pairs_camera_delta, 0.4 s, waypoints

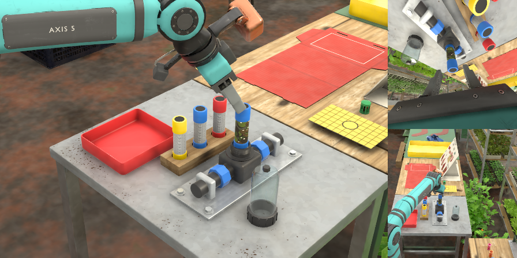R 74 -59 1116, 47 62 63, -35 -52 78, 50. Camera 762, 1 -83 -55

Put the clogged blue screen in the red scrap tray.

position x=+30 y=+39 z=+40 rotation rx=+0.0 ry=-0.4 rz=-0.3
